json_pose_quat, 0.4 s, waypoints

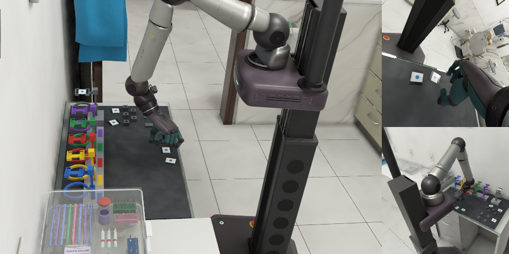R 373 104 862, 4 18 -98, -96 29 1, 24, tips 16 20 106, 17 75 108, 7 43 75, -10 40 66, -21 39 60. Base. Camera 403 1453 1812, -7 -84 -54, -100 2 9
{"arm": {"position": [0.373, 0.104, 0.862], "rotation": [0.070, -0.591, 0.801, 0.059], "gripper": 0.024, "thumb": [0.016, 0.020, 0.106], "index": [0.017, 0.075, 0.108], "middle": [0.007, 0.043, 0.075], "ring": [-0.010, 0.040, 0.066], "little": [-0.021, 0.039, 0.060]}, "base": [0.000, 0.000, 0.000]}

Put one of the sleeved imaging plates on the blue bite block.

{"arm": {"position": [0.346, 0.106, 0.823], "rotation": [0.073, -0.640, 0.762, 0.063], "index": [0.016, 0.074, 0.108], "middle": [0.007, 0.044, 0.074], "ring": [-0.010, 0.040, 0.065]}}
